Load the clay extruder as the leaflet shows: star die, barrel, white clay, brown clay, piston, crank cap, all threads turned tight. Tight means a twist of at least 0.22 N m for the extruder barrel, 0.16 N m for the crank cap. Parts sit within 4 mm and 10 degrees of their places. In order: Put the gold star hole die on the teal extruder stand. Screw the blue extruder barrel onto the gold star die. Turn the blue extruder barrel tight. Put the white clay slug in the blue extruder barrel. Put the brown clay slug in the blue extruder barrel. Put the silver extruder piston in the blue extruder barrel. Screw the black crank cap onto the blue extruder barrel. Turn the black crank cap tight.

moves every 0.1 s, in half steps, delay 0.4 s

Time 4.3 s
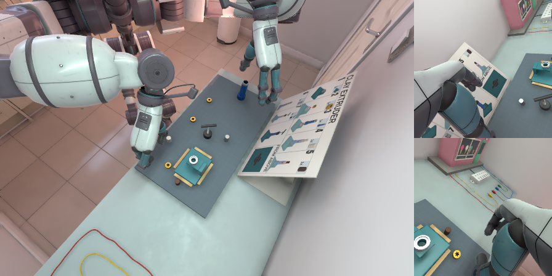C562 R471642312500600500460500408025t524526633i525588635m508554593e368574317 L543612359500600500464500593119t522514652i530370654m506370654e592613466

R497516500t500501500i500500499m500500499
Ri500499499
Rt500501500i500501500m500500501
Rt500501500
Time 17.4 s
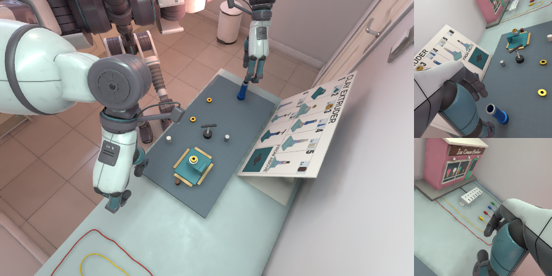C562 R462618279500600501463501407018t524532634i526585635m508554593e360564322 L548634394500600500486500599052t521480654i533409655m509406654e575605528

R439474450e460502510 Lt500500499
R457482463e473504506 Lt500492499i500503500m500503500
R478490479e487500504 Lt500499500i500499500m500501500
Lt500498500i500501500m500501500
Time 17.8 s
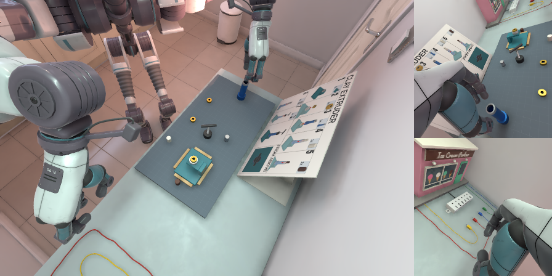C562 R446610266500600501463501407018t524532634i526585635m508554593e348564324 L548634394500600500486500599039t522472653i533414654m509412654e575605528

Lt500503501i500498500
hold
hold
L496524493
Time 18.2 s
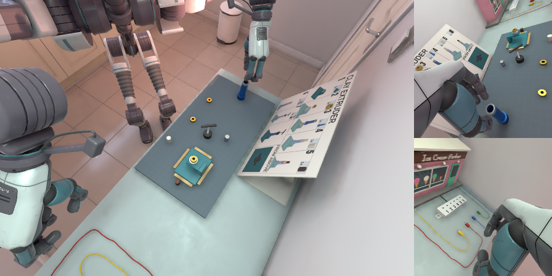C562 R439607259500600501463501407018t524532634i526585635m508554593e342565326 L548634394500600500486500599035t521469653i533414654m509414654e576605528

L493546487
L493558490
L499550496
L500530500
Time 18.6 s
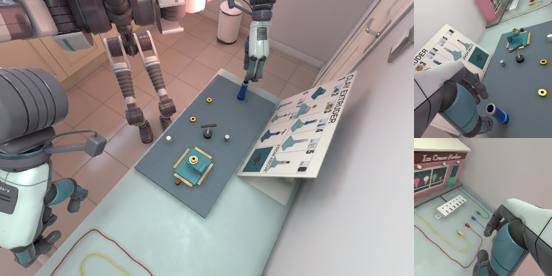C562 R439607259500600500463500407018t524532634i526585635m508554593e342565326 L548635394500600500486500599038t521472653i533413654m509413654e576605528

hold
hold
hold
hold
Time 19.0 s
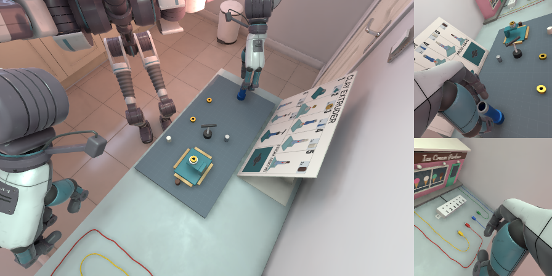C562 R439607259500600500463500407018t524532634i526585635m508554593e342565326 L547645392500600501486499599038t521472653i533413654m509413654e576605528

Lt500495500i500503500m500503500
Lt500494500i500504500m500504500
Lt500494500i500504500m500505500
Lt500495500i500504500m500505500
Lt500496500i500504500m500505500
Lt500496500i500504500m500505500
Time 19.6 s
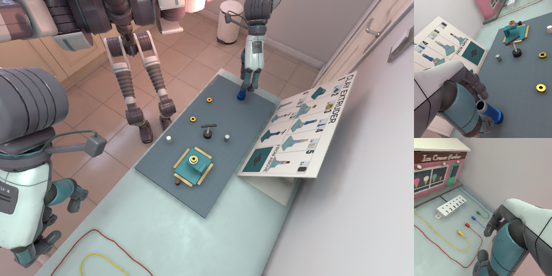C562 R439607259500600500463500407018t524532634i526585635m508554593e342565326 L547645392500600500486500599037t521471653i533414654m509414654e575604528

Lt500495500i500504500m500505500
Lt500495500i500504500m501500500
Lt499500500i500504500
Lt500496499i500501500m500502499
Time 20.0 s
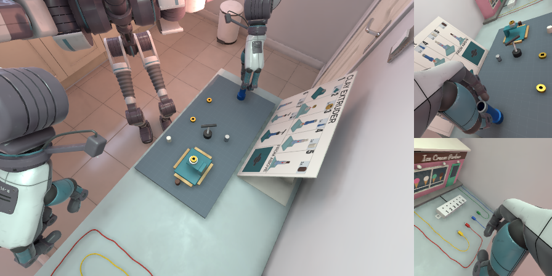C562 R439607259500600500463500407018t524532634i526585635m508554593e342565326 L547645392500600500486500599024t522464653i533419654m509420654e575604528

Lt501491497i499503499m499507498
Lt502486496i499504498m499508497
hold
Li499505499m500507498
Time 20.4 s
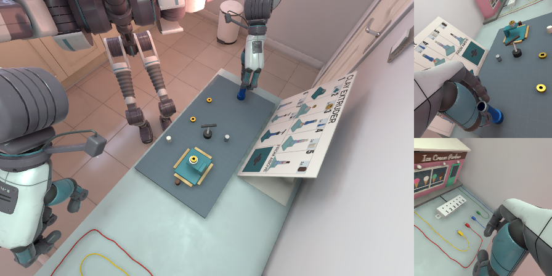C562 R439607259500600500463500407018t524532634i526585635m508554593e342565326 L547645392500600500486500599019t522461654i534422655m509421655e575604528

hold
Lt500489497
hold
L499496499
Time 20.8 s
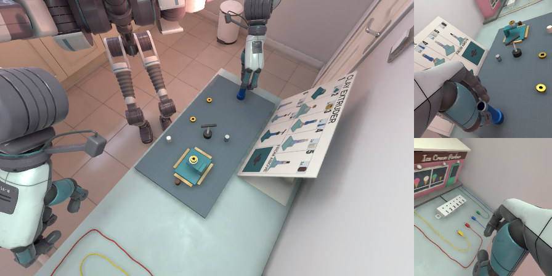C562 R439607259500600500463500407018t524532634i526585635m508554593e342565326 L547646392500600500486500599017t522460653i533423654m509423654e575604528

L496474493
L488450481500498500500
L472438455500492500500t501488497i500506498m500507497
L457440428500484500500
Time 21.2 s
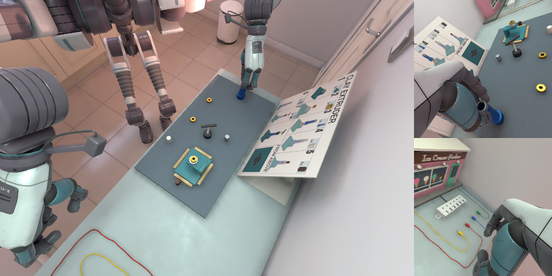C562 R439607259500600500463500407018t524532634i526585635m508554593e342565326 L547646392500600500486500599017t522460653i533423655m509423655e575604528

L448448412500480500500t501486496i499506498m500508497
L445454406500480500500t501483495i499506498m499509496e553536308
L442458409500482500500e535530303
L442456409500482500500t501484495e518516302
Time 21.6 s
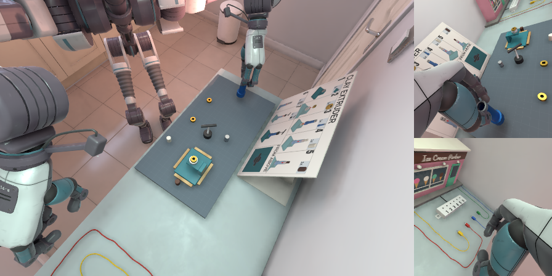C562 R439607259500600500463500407018t524532634i526585635m508554593e342564326 L545637389500600500484500599017t522460653i533423655m509423655e580607520

L439462406501482499500e504506305
L438466402501480499500
L437476400500480497500
L435482399499480499500e467478342
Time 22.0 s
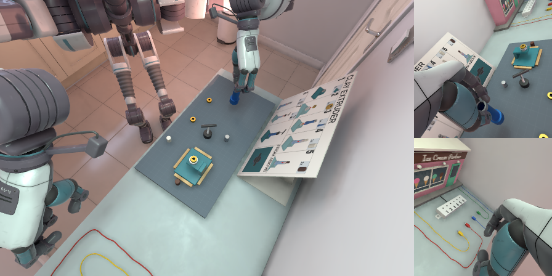C562 R439607259500600500463500407018t524532634i526585635m508554593e342564326 L535628371499600500471500596016t522459653i534424654m508423655e591614484

L435486399499480499500e462450366
L435488399499480499500e457420387
Re500500500 L435490399499480499500e452414399
Re501500499 L438492399499482499500e447414405
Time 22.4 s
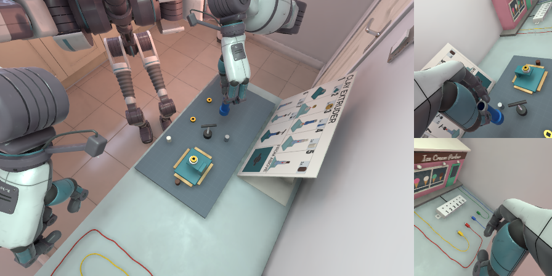C562 R439607259500600500463500407018t524532634i526585635m508554593e342565326 L523621352499600500459499591015t522459653i534424654m508423655e590614447

Re501500499 L438496399499482499500e439432406
L441504402497484500500e438434416
L456520426497488500500e455462441
L476534460e477488470
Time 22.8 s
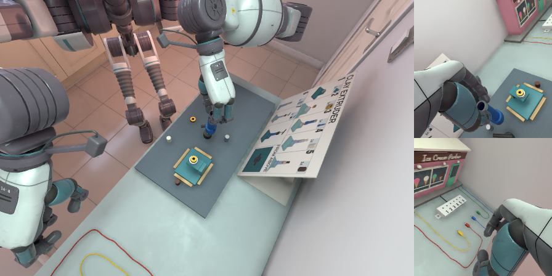C562 R439607259500600500463500407018t524532634i526585635m508554593e342565326 L510618331500600501446499584015t522459653i534424654m508423655e581601422

L492530486
L500518497
L501502499
hold
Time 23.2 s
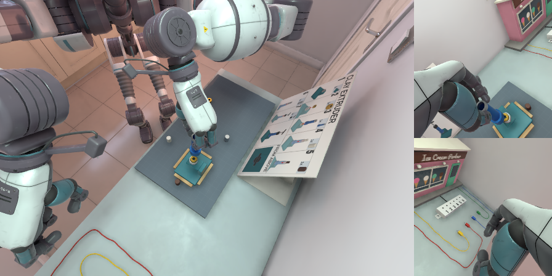C562 R439608259500600501463500407018t524532634i526585635m508554593e342565326 L499619312500600501437499578015t522459653i534424654m508423655e570589405

Li498507498
hold
hold
L501502501
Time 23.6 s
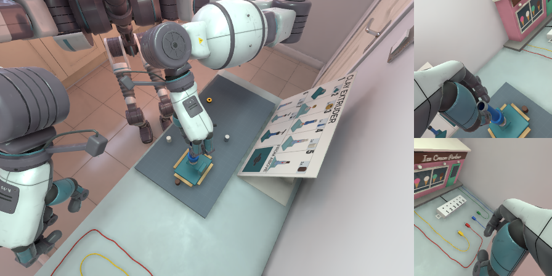C562 R439607259500600500463500407018t524532634i526585635m508554593e342565326 L498623311500600500437500577015t522459653i534424654m508423655e569590404

L500506500
L500510500
L501510499503500500500
L501510499
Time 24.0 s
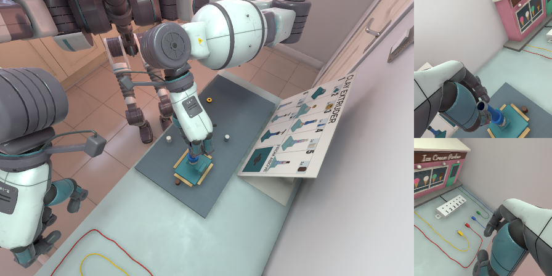C562 R439607259500600500463500407018t524532634i526585635m508554593e342565326 L498623310500600500437500578015t522459653i533424654m508423655e569590404

L500510500
L499510501
L500510500
L500510500
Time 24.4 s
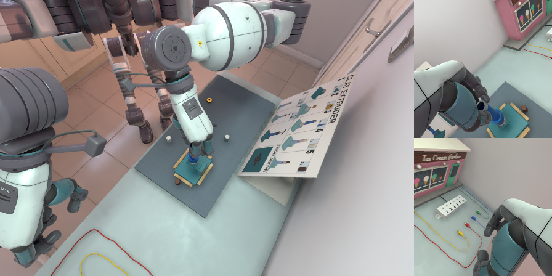C562 R439607259500600500463500407018t524532634i526585635m508554593e342565326 L498625310500600500437500578015t522459653i533424654m508423655e569591404

L500510500
L500510500
L500510500
L500508500
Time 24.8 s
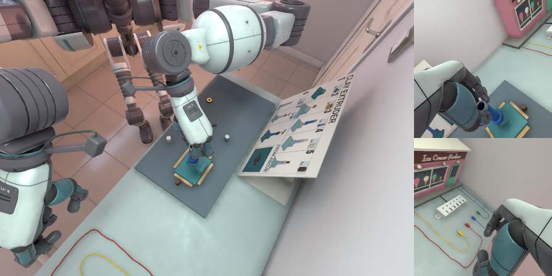C562 R439607259500600500463500407018t524532633i526585635m508554593e342565326 L498627310500600501437499578015t522459653i533424654m508423655e569592403

L500502500
hold
hold
L499502501500522500500
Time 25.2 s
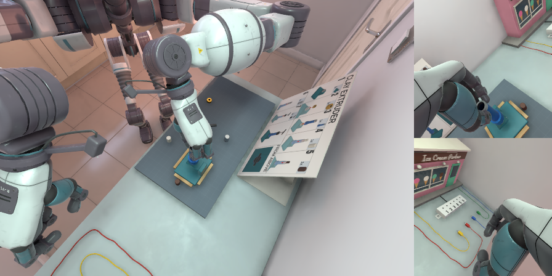C562 R439607259500600500463500407018t524532634i526585635m508554593e342565326 L498629310500600501437499577015t522459653i533424654m508423655e570593403

L500502503500548500500e527512538
L501502504500576500500
Re499498501 L501502504500592500500e543520569
L500502503499580501500
L500502503499556501500t500486496
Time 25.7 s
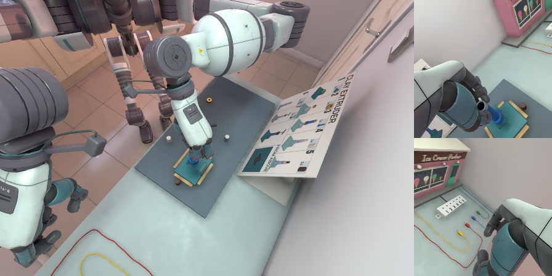C562 R439607259500600500463500407018t524532634i526585635m508554593e342565326 L498629311500600501440499580015t522459653i533424654m508423654e571594404

L500502500500538503500e515512525
L500502500501532501500
L499502501501530501500
L499502501501530501500
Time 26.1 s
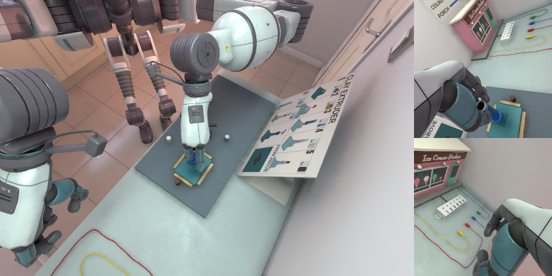C562 R439607259500600500463500407018t524532634i526585635m508554593e342565326 L499629311502600501491499600015t522459653i533423654m508423654e578597415

L499502501500530503500
L500502503499538501500
L500502503500558500500
L500504500501578499500
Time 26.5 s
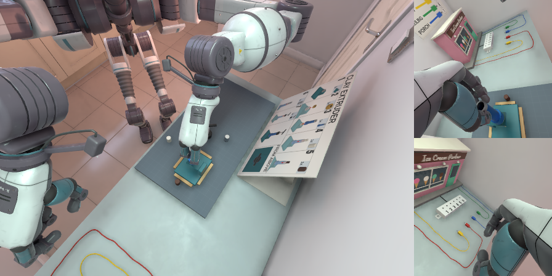C562 R439607259500600500463500407018t524532634i526585635m508554593e342564326 L499629311502600501515499599015t522459653i533424654m508423654e579599419

L501504499503590500500e491528476
L501504499501592501500
L499504499501594501500
L499504499503602500500
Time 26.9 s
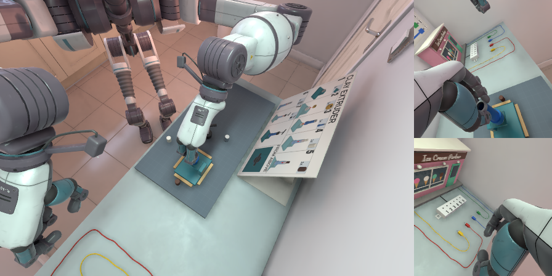C562 R439607259500600500463500407018t524532634i526585635m508554593e342564326 L499629311502600500542500591015t522459653i533424654m508423654e580603420

L497504497503608500500e445520409
L497504497503614500500e437498406
L494504497501616499500e427488401
L494504497503618497500e420476403
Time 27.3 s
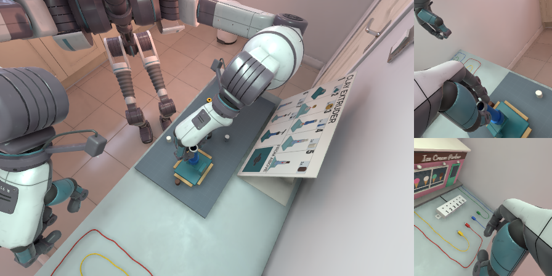C562 R439607259500600500463500407018t524532633i526585635m508554593e342564326 L499629311501600498587500549015t521459653i533424654m508423654e578609413

L493504496503614497500e423446418
L492504497502600496500e435428440
L490504498502582496500e449398469
Re500494503 L490504498502572496500t498483495m501506498e447370481
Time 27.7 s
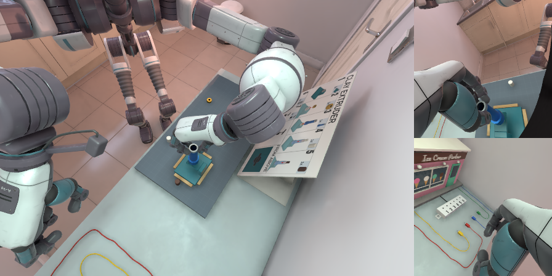C562 R439607259500600500463500407018t524532634i526585635m508554593e342564326 L500629310499600497597500474015t522460653i533425654m508424654e566611395

L492502497500574497500e438346492
L493504498500578497500e424352492
L493502498500582497500e420368493
L493504498500592497500e421390497
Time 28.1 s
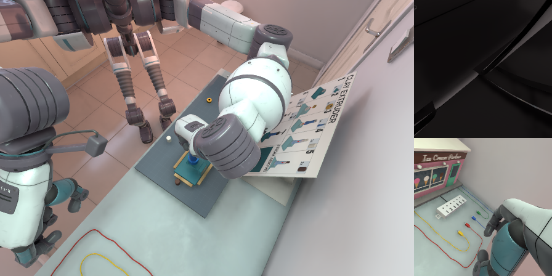C562 R439607259500600500463500407018t524532634i526585635m508554593e342564326 L499629310498600498557499418015t523461653i533425654m508425654e554598384

L492504500500602497500e438418501
L492502500500580497500e462450503
L494502500500540497500
Lt497486495i499508497
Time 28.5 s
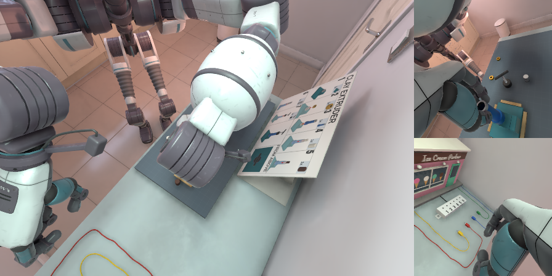C562 R439607259500600500463500407018t524532634i526585635m508554593e342564326 L499629310498600499508499400016t524460653i534424654m509424654e541569382

hold
L494504500
hold
L499498501
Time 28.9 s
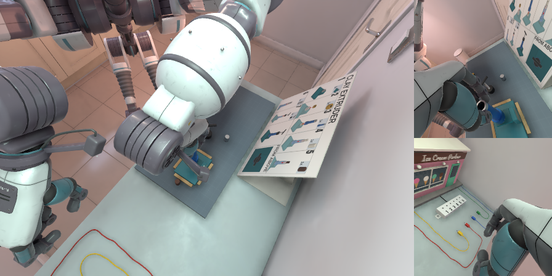C562 R439607259500600500463500407018t524532634i526585635m508554593e342564326 L498629310498600500458499409016t523459653i534423654m509423655e533558383

hold
hold
L497500500
hold
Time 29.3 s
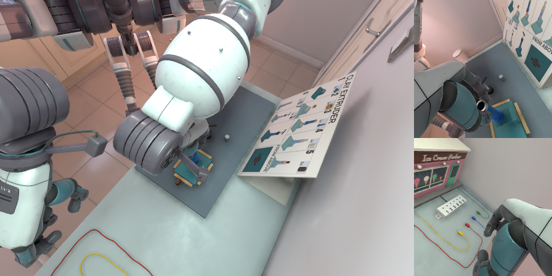C562 R439607259500600500463500407018t524532634i526585635m508554593e342564326 L498629310499600500458499409015t523459653i534424654m509423655e533558383

L499498501
hold
hold
hold
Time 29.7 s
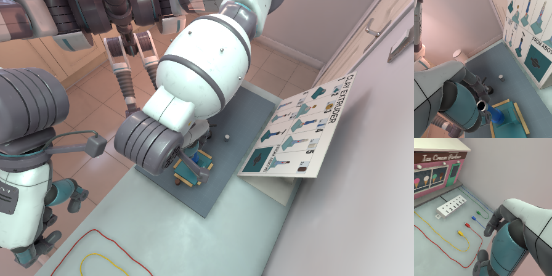C562 R439607259500600500463500407018t524532634i526585635m508554593e342564326 L499630310499600500458499409016t523460653i534424654m509423655e533558383

Lt497486496i498506498
L496500501500496500500t499493498i499503499m500504498
L494502503500494500500t501500500i501500500m500501500
L494502503499492499500t500501500i500499500m500499500
L494502503500490497500i500499500
L497502503501476499500t499500500i499499500m500498500e494498497
L499502501501458499500t499501500i500499500m500498500
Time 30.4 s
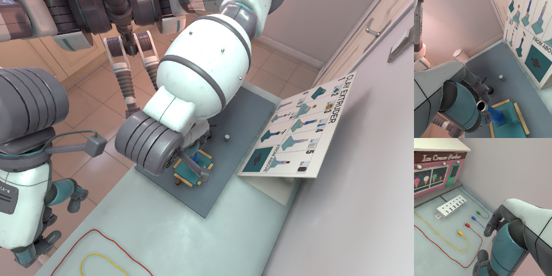C562 R439607259500600500463500407018t524532633i526585635m508554593e342564326 L499630310499600500459499409016t522460653i534424654m509423654e533558383

L503500500500428500500t499504500i500496500m500494500e511508503
L504502502500402500500t499505499i499494500e525510512
L506500500500388503500t499505499
L503500500500388503500t499502500i499498500e581550534
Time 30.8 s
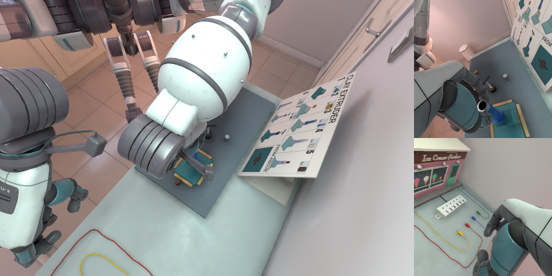C562 R439607259500600500463500407018t524532633i526585635m508554593e342564326 L498630310500600500471500404021t523463653i534421654m509422655e533558382

L504500502500388503500i500501500e610582547
L504502502500388503500e618596559
L506500500498386504500e615588576
L504496502498384504500
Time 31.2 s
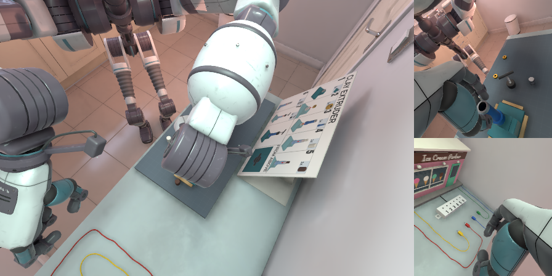C562 R439607259500600500463500407018t524532633i526585635m508554593e342564326 L498630310501600500537500407031t522468653i534415654m509416655e537560385

L503494503497382503500e581506605
L498494504497382503500e561470610
L498496504496388504500e546454608
L500498503496396504500
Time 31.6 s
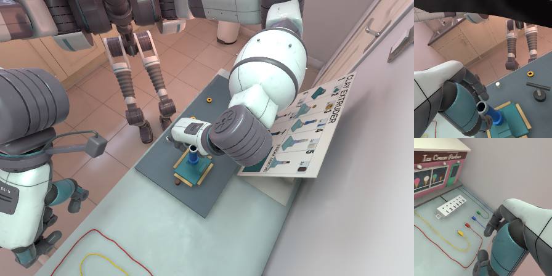C562 R439607259500600500463500407018t524532634i526585635m508554593e342564326 L499631310502600501591499460031t522468653i534417654m509416655e558576395

L501498501494408503500e510434581
L500498500496424501500
L499496501496434501500e479422547
L499498501497438500500e483444535
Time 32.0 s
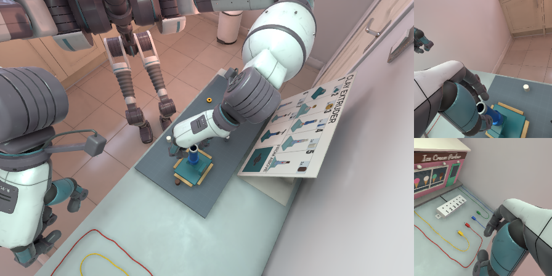C562 R439607259500600500463500407018t524532634i526585635m508554593e342564326 L499630311501600502593498537031t522468653i534417654m509416655e570572415

L499498501496438498500e494472525
L500500500497440500500e502496514
L500498500497440500500e500498506
L500498500499438499500e494492497
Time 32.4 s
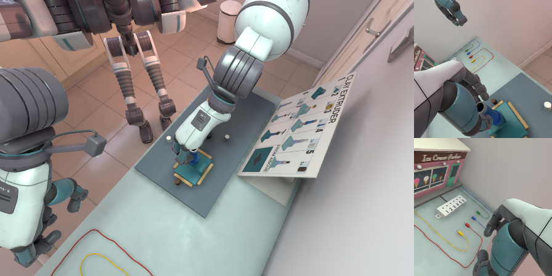C562 R439607259500600500463500407018t524532634i526585635m508554593e342564326 L499630311499600501561499579031t522468653i534417654m509416655e569558427

L497498500497432497500e491494484
L497498500497426497500e490506469
L499498499499420499500e490522452
L500500497500406497500e484536424
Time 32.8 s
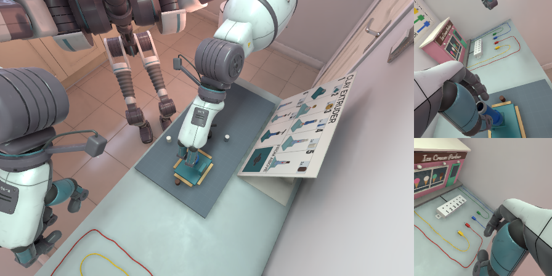C562 R439607259500600500463500407018t524532634i526585635m508554593e342564326 L498630311499600501523499597031t522468653i534417654m509416655e568555430

L499502499500392497500e475554397
L496500498500384497500e460556381
L496500498501384499500
L497500497503384497500
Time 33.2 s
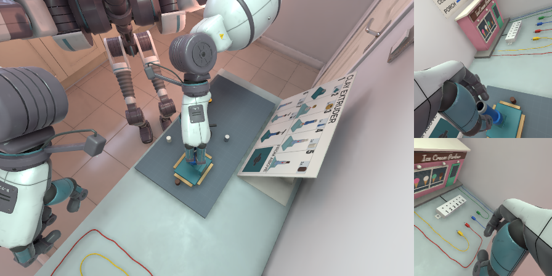C562 R439607259500600500463500407018t524532634i526585635m508554593e342564326 L498630311498600500470499595031t522468653i534417654m509416655e567556425

L497500500504382496500e412484409
L497500500504382496500e405464425
L499498499504384496500e399440444
L499498499503384497500e395430458
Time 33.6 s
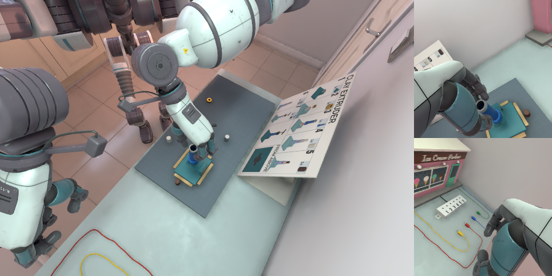C562 R439607259500600500463500407018t524532633i526585635m508554593e342564326 L498630311497600499411498545031t522468653i534417654m509416655e560566405

L499496499503388497500e415454465
L500494497503424497500
L501496499501468499500
hold
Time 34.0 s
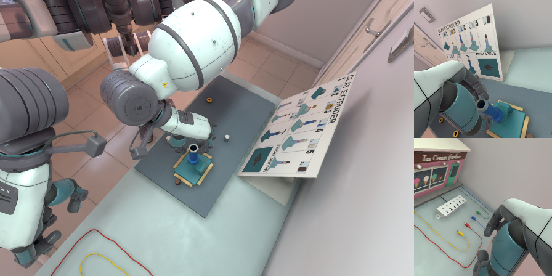C562 R439607259500600500463500407018t524532634i526585635m508554593e342564326 L498630311499600499406498466031t522468653i534417654m509416655e543559390

L501500501500500500500
hold
Lt500497500i500502500m500503500
L499500499500504500500t500495500i500504500m500505500
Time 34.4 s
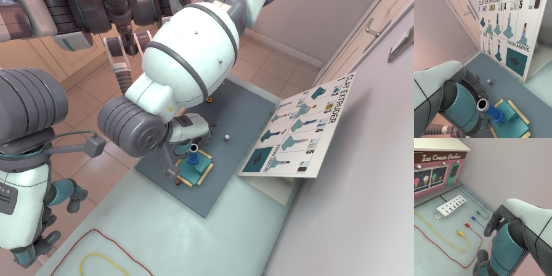C562 R439607259500600500463500407018t524532634i526585635m508554593e342564326 L498630310500600500430500429031t522468653i534417654m509416655e533554385

L500500500500506500500t500495500m500505500
L500500500500508500500t500496500i500499500m500505500
L500500500500508500500t500496500m500505500
L499500499500508500500t500496500m500505500
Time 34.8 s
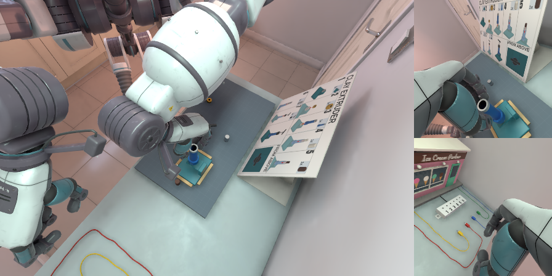C562 R439607259500600500463500407018t524532634i526585635m508554593e342564326 L498630310500600500430500429028t522467653i534418654m509418655e533554385

L500500500500506500500t500496500m500502500
L500500500500506500500t500498499i500501500m499502499
L500500500500514500500t500495498i499503500m499504498
L500500500500528500500t500494498i499503499
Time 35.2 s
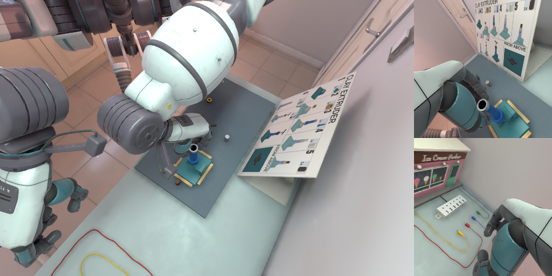C562 R439607259500600500463500407018t524532634i526585635m508554593e342564326 L498630310500600500426500433020t522461653i534418654m510424655e533554386

L500498500500552500500t500494498i499503499m500504498e515486522
L500498500500582500500t500493498i500504499m500505498
L500498500499606499500t500491498i500505499m500505498e551486554
L501498501499614499500t500490498i500506499m500506498
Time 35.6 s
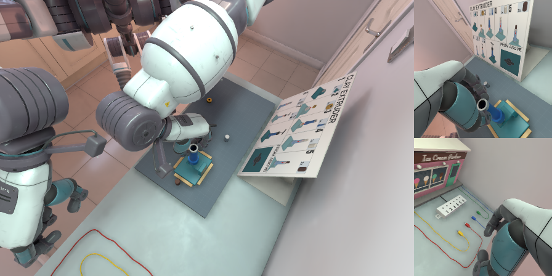C562 R439607259500600500463500407018t524532633i526585635m508554593e342564326 L498630310500600500421500439018t522459653i533418655m509424655e533554386

L500500500499616501500t500489497i499507499e594534565
L500500500499616501500t500487496i499507498m500507497e620584563
L503502500499614501500i499508498e627614565
L503502500499612501500
